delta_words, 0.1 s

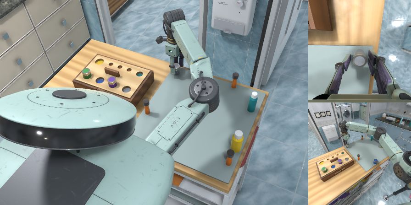R 22 950 1031, 0 100 0, 47 0 89, 48. Base. Camera 997, -6 75 66, 100 8 0

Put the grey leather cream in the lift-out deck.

R right 0 close 40 B500500500
